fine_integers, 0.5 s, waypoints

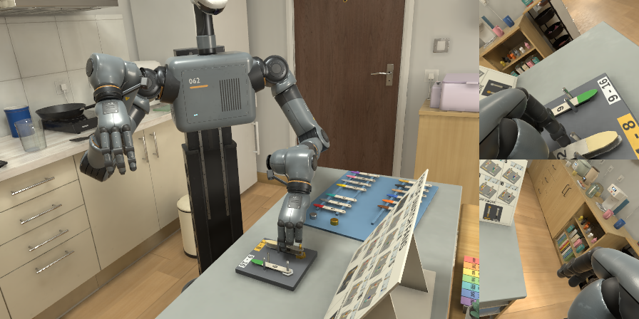R 480 -301 324, 0 1 -100, 100 0 0, 96, tips 17 -13 122, 29 106 123, 6 107 125, -18 107 121. L 554 62 43, 0 -4 -100, -82 57 -2, 4, tips 17 -31 123, 25 -59 125, 6 -44 70, -13 -40 62. Base. Camera 1334 -260 596, -91 24 -34, 28 96 -7
47979,-30133,32445,-22182,-22173,-32,9600,1688,-1272,12193,2906,10597,12349,560,10701,12461,-1797,10681,12108,55422,6182,4323,14474,-27693,564,416,1682,-3084,12342,2457,-5904,12498,560,-4394,6997,-1321,-4030,6186,0,0,0

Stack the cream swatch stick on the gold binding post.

47985,-30138,32442,-22182,-22173,-30,9600,1682,-1267,12195,2905,10594,12350,560,10697,12462,-1797,10676,12109,55347,6176,3322,14474,-27700,559,0,1704,-3376,12360,2457,-5627,12419,560,-4395,6987,-1315,-4032,6177,-1,5,-3
